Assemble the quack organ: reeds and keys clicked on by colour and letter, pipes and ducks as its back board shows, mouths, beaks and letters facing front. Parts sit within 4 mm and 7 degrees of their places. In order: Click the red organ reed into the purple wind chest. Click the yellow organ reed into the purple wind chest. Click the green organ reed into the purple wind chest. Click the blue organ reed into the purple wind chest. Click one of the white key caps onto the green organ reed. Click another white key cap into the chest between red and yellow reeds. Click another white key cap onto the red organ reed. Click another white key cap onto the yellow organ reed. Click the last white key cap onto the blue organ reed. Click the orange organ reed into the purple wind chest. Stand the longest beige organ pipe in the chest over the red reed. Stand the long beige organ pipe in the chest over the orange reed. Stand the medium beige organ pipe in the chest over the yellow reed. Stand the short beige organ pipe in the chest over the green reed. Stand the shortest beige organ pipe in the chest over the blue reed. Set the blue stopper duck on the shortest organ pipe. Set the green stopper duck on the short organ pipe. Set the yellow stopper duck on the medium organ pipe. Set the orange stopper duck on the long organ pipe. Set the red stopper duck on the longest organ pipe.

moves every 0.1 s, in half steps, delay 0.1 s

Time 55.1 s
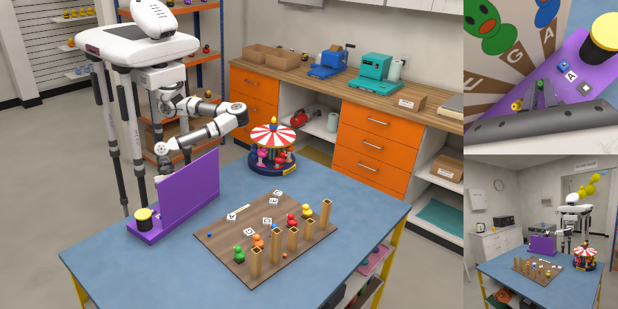C530 R441730540522578442407500464013e506664613

hold
R500502500
R500496500
R500486500
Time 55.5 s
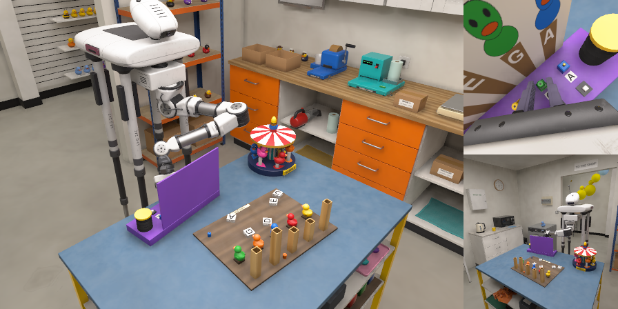C530 R441730540522578442407500464024e506664613

R500460500e505474509
R500428500500504500500e500454515
R498396499500510500500e504440528
R498376499500516500500e508436541
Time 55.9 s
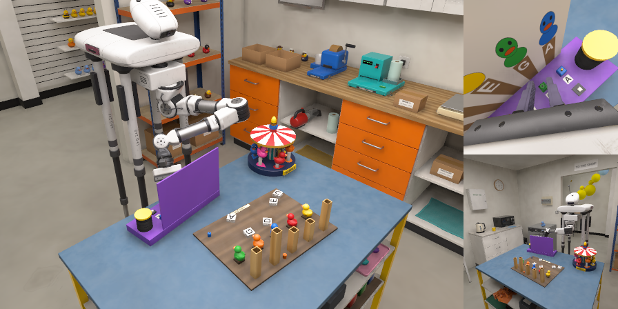C530 R441719540521578441406500466024e507659615

R497368497500526500500e510440553
R498368494500536500500e512452561
R503370491501544502500e515472566
R510370485499550502500e515490558
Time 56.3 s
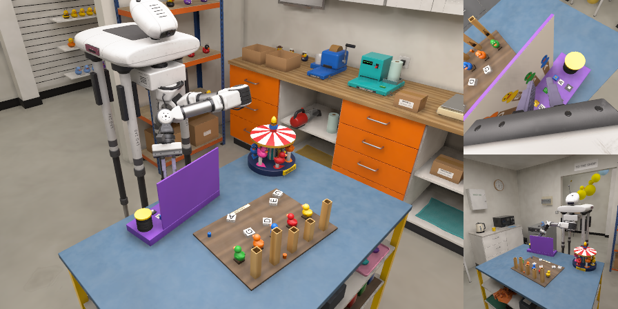C530 R440692539509578438401500486024e509647625

R526378476498552501504
R546394464500552500500
R566428454500552500500
R583472442500550500500
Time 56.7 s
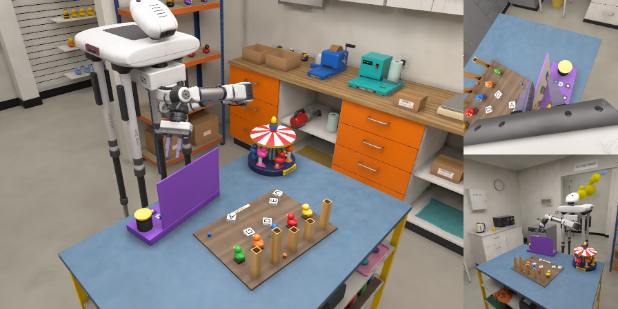C530 R447668534485578439403499523028e512647634

R589520440500550500500
R585560443500552500500e505586476
R575588451498554499500e498584471
R565604460498554499500e492578465
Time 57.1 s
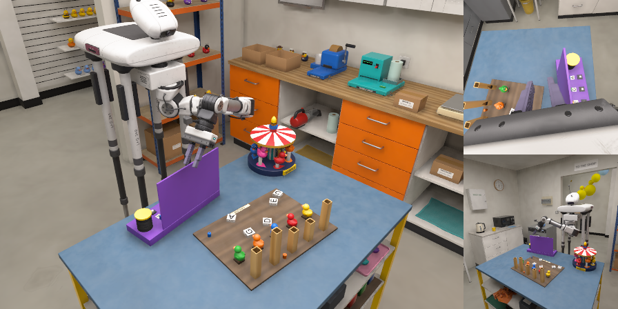C530 R465673522463577448417498556028e513662630

R553614468499552498500
R545616474499550498500
R538624480499546498500e478562461
R532628482499540498500e477550463
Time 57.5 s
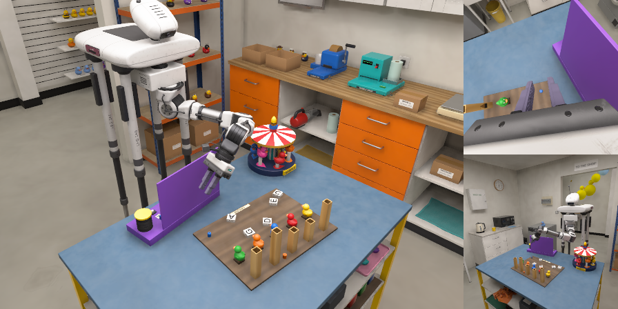C530 R475697515447577464443499582028e511679622

R525630486499530498500e477550471
R518634491499520498500e478558482
R515620494499512498500e481554491
R510596497e486542496
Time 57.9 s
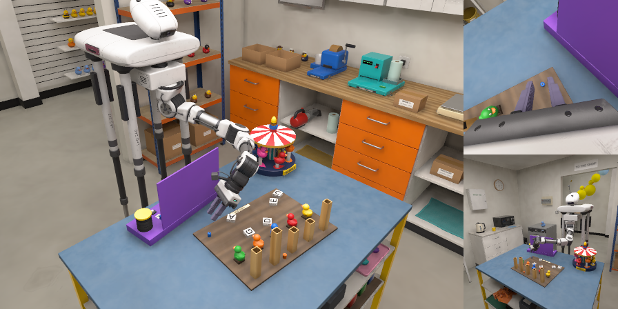C530 R480724513441577475460500592028e506690616

R504562499e492526502
R502534499e497512503
R502512499
hold
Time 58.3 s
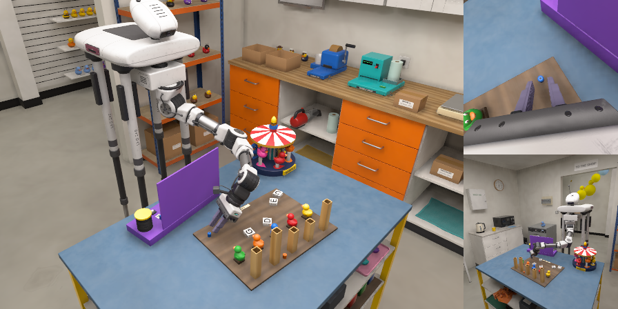C530 R481735512441577475461500592028e504696615

hold
R491512497498500501500
R481524491
R479526492
R486518494500500500472
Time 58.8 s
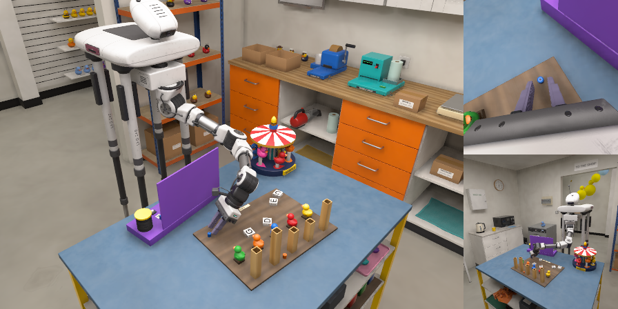C530 R479738511441577475461501592028e503698615

R491512497
hold
hold
hold
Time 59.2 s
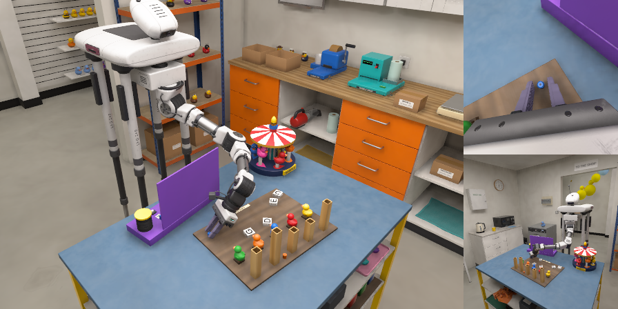C530 R477741510441577475461501592021e502699614

R500500500
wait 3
R498490501
R493474504
R483436507500496500500e515474510
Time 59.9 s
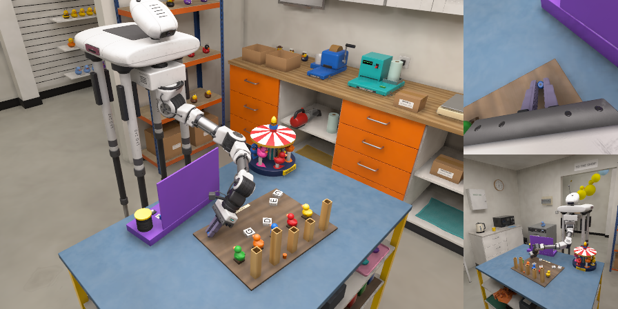C530 R477740510441577475461501592013e502699614

R474400510500490500500e523462520
R469376513500478500500e529452529
R465372517501466502500e530452537
R463374517501452502500e529450543
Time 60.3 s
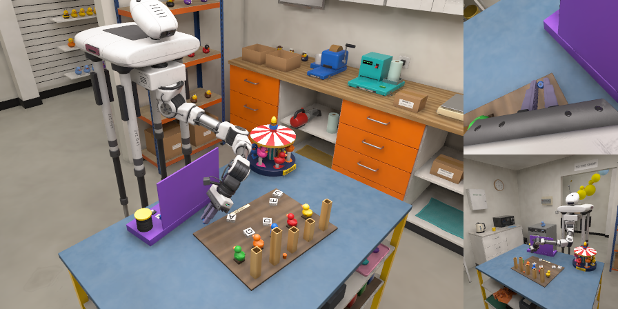C530 R472722512444577470454501589013e506692618

R464378519501442502500e527442542
R461380522501436502500e524430539
R455384526501434502500e520410532
R448390530501434502500
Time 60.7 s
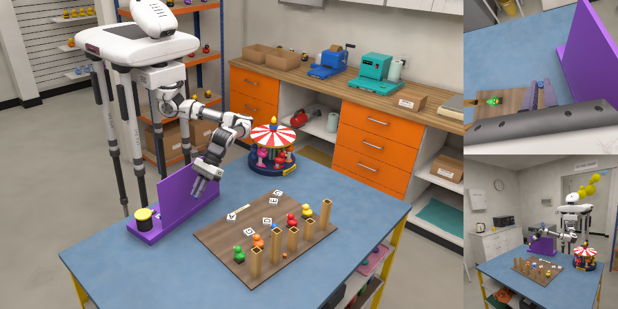C530 R465696517459577452424500565013e512680627

R441398534501434502500
R427414536501436502500
R415442536500436500500
R412488528500438500500
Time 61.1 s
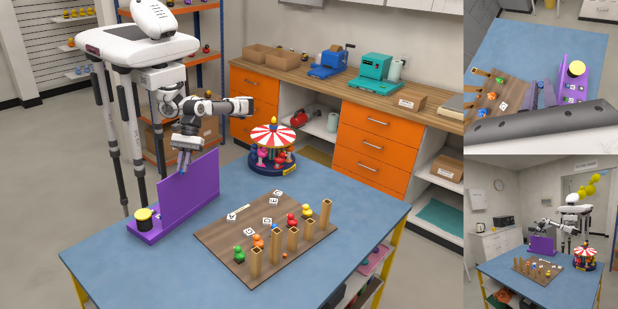C530 R453676524485577439403500524013e512658628

R417534516501440502500e450426429
R433578505501438502500e443452415
R450606500501436502500e438480404
R468624499500440500500e443512404
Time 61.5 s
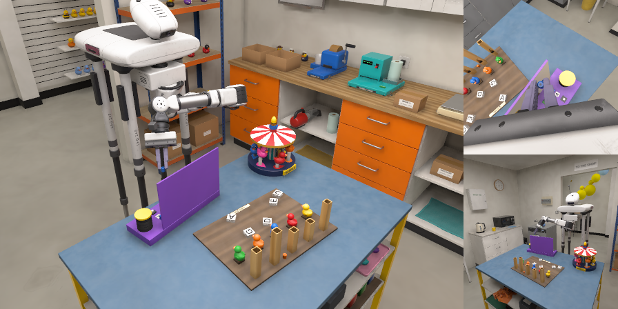C530 R436680528512578438402500480013e502642615

R483630499500448500500e450532415
R494634500500462500500e464550434
R500632500500476500500e478562452
R502612501501488502500e490558472
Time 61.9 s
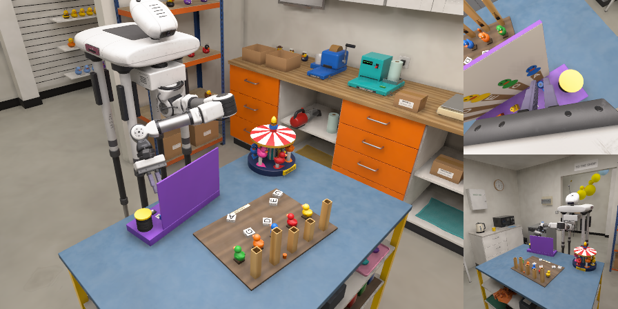C530 R431707528534578447416500446013e492648597

R501584502e495542485
R501550502
R500524500500500500500
R500506500
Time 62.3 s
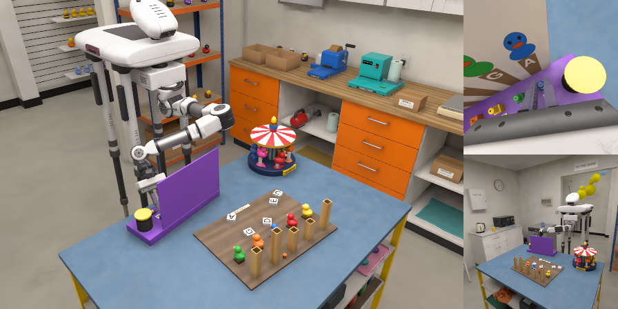C530 R431726528536578449419500442013e490657593

hold
hold
R500500500
R500502500
R500510500
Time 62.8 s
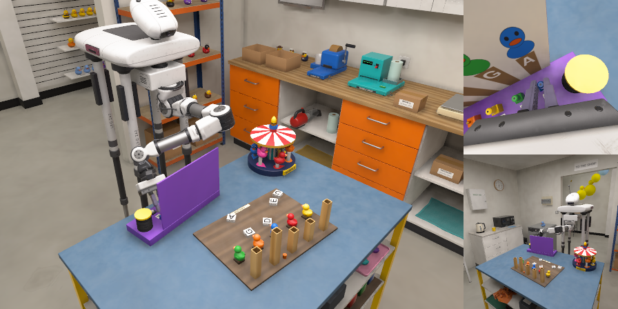C530 R431726528536578449419500441013e490658592

R500516500
R500520500
R500518500
R500526500
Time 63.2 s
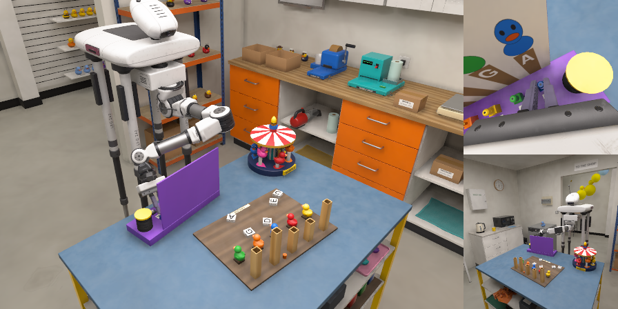C530 R431729528536578449419500441013e490660592

R501532502
R501534502
hold
R501514502e501496502
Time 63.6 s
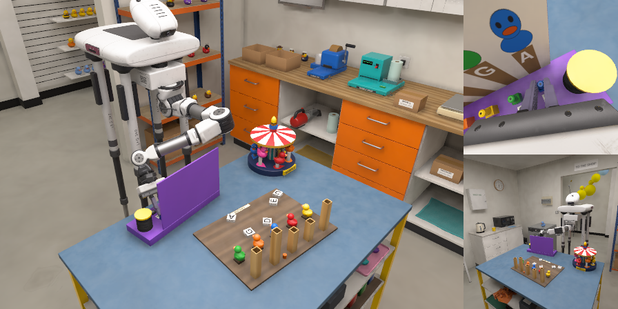C530 R431730528537577448419499441013e490661592

R500502500
R500500500
hold
hold
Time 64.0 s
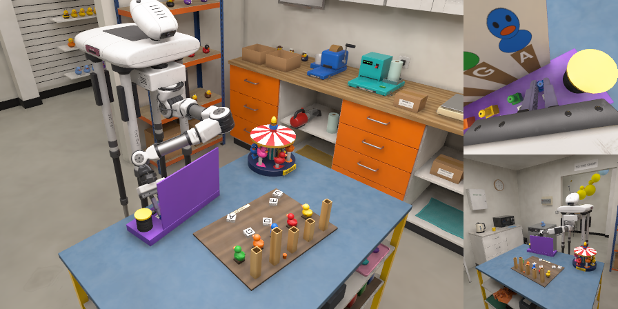C530 R431731528536578449419500441013e490660592

R498500501502500499512
hold
hold
hold
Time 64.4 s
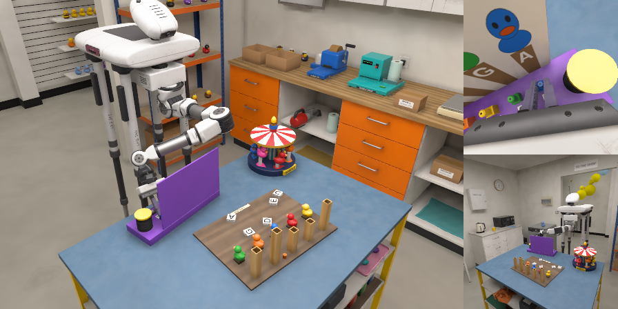C530 R431731528537578450419500441013e489660592

hold
hold
R501494502
R501486504
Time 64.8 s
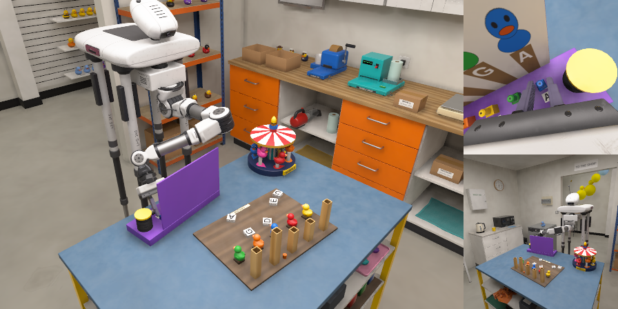C530 R431731528537578450419500441025e489660592

R501464510
R501438518498502501500e509462518
R501408525501506502500e518444532
R498388530501512502500e523438543
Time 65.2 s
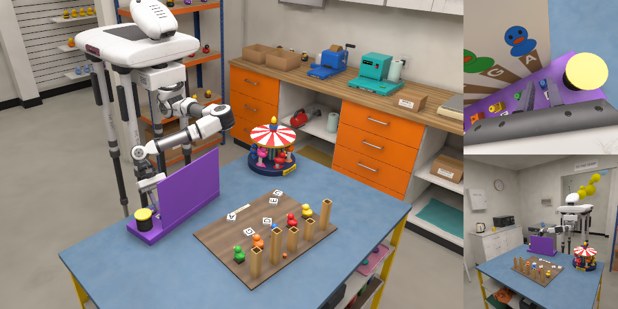C530 R431723530536578449419500442025e491656594

R503378532502518501500e532444557
R511374530502526501500e539446574
R522376525502534501500e545458589
R535380519502542501500
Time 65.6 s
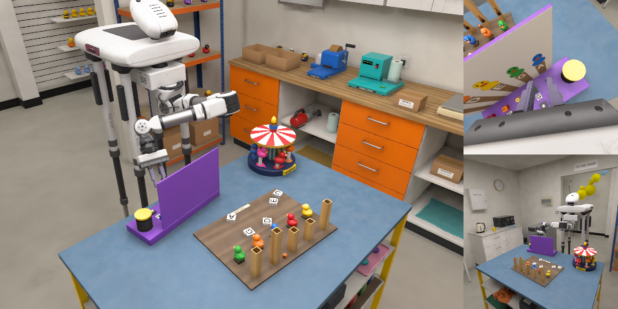C530 R432699536528579446412499453025e497644605

R555390509504546501523
R577404498505548503500
R595426489505548503500
R609450480504550501500
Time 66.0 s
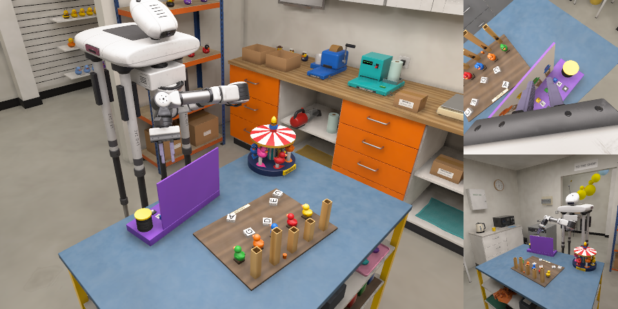C530 R443676539510581442402499483025e508644626

R615476472504550499500e527560550
R618498467504550499500
R617518465504550499500
R615536464503550497500
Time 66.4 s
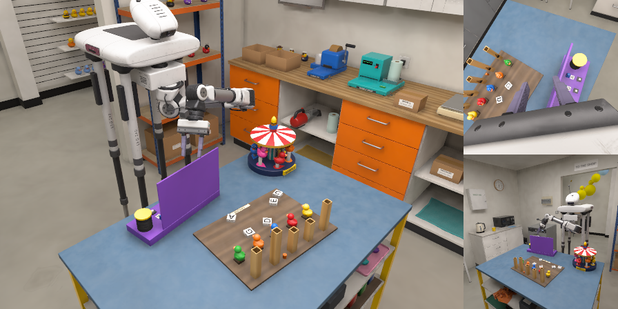C530 R466669534489582444402499518048e514657637

R610552463503548497500
R602564466503548497500
R597574467503550497500e491534463
R590582467503550495500
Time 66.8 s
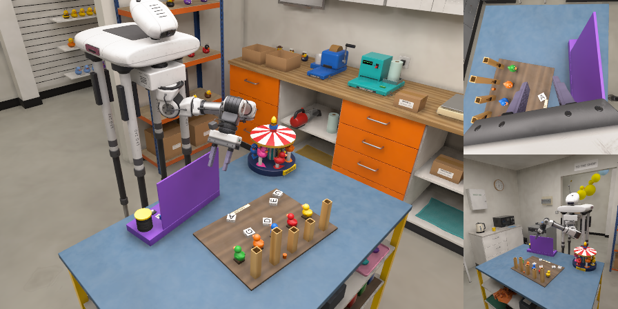C530 R489678526471583453414498551048e515669633

R583590469502548493500
R575600472503544495500
R568608476503538495500
R558616479501530496500e475520445
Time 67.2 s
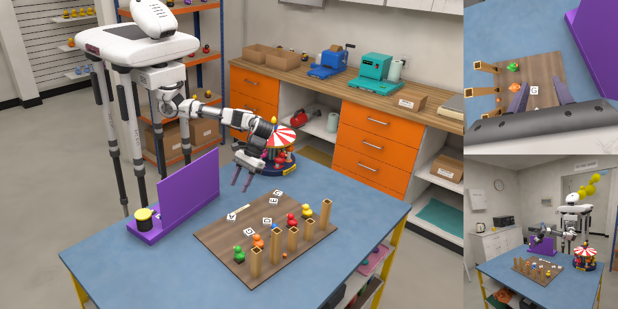C530 R506697520459585467436499577048e511675622

R547622482501522496500
R537624485501514496500
R526614488501508496500
R515592494499504496500
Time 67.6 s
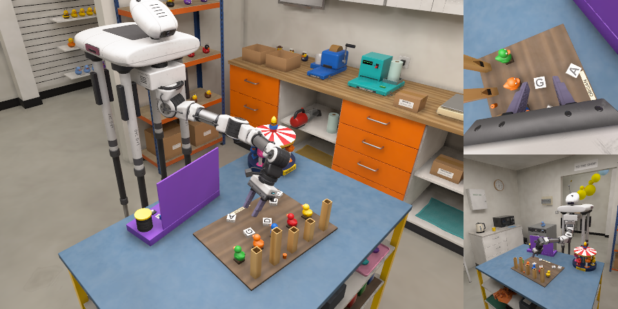C530 R516722516455586475450499586048e505681612

R507560496
R502532499
R501512498
R500504500
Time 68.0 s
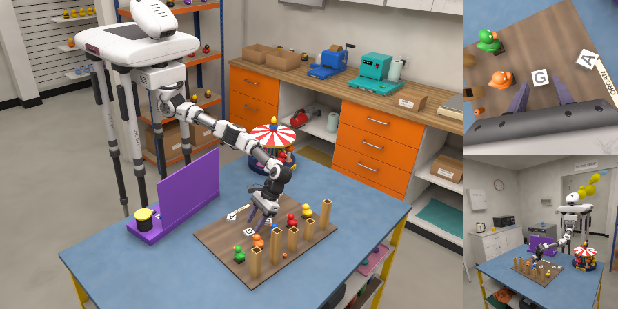C530 R519736515455586475451500587048e502687609

hold
hold
hold
R494514495
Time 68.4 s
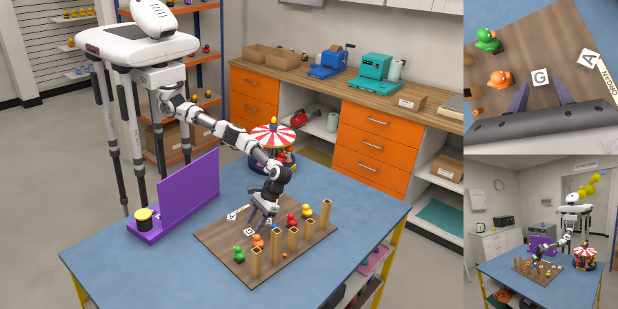C530 R519736515456586475451500587048e502687609

R487526491
R487528491
R490518495500500500474
R495510497
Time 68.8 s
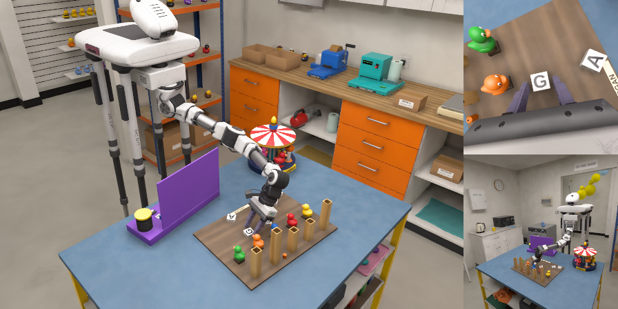C530 R517741514456586475451500587048e501689608

R498506499
hold
hold
R500500500
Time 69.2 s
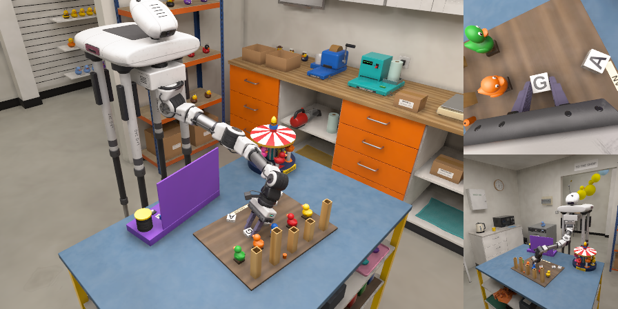C530 R516742513456586475451500587034e501690608

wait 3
R496490501
R490476503e512488513
R478440509e522480527
R463406515e528474538
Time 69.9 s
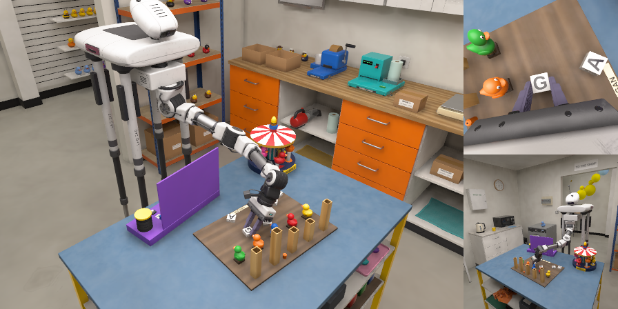C530 R515740513456586475451500587033e502689609

R447386520501496502500e529470543
R438384523501490502500e528470546
R434388524501478502500e527472550
R430392525501468502500e525472551
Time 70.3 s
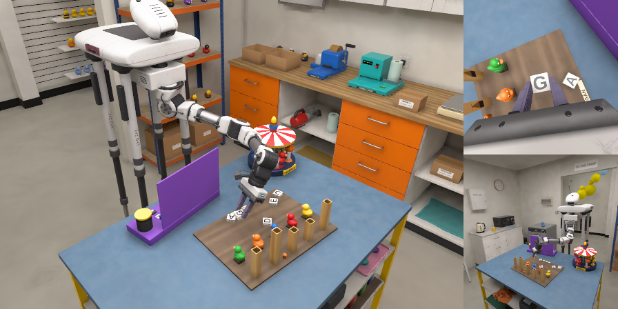C530 R505718517457586474448500586033e508684618

R424396526501456502500e524468551
R422400525501446502500
R419408528501440502500
R415416531501438502500
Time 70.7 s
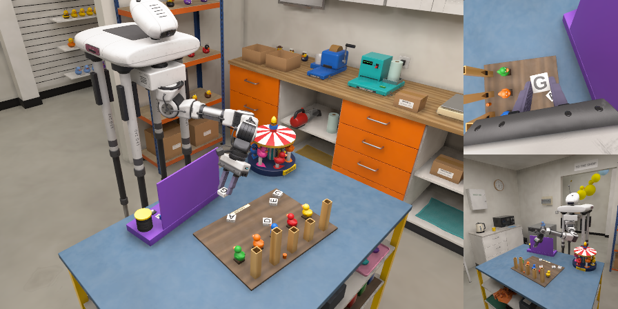C530 R490697523466586462425500566033e513677629

R412422532500436500500e507436523
R406430534500436500500e498418507
R401442538501436502500e493416496
R395456541501436502500e483416478
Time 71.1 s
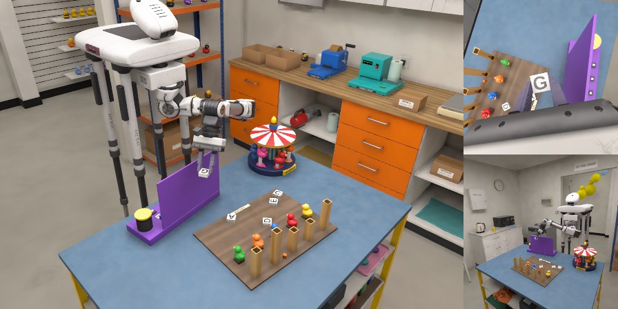C530 R472680530487586452404500527033e514664633

R392478544501434502500e475416464
R391504547501434502500e462418449
R398536545501434502500e454430434
R410562541500436500500e448446422
